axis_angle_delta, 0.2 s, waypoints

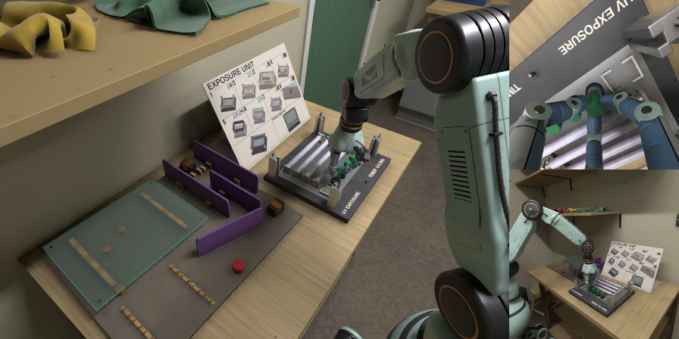R 338 -306 70, 0 1 -100, 91 41 1, 14, tips 0 -15 146, 14 8 146, -12 7 146. Base. Camera 116 413 690, 44 -61 -66, -80 -60 2

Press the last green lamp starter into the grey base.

position: 0.0 0.1 -0.1; rotation: 0.74 0.67 0.00 0.7; gripper: 0.0; thumb: 0.0 1.9 -1.1; index: -2.5 -1.6 -1.8; middle: 2.4 -1.5 -1.7
base: 0.0 0.0 0.0
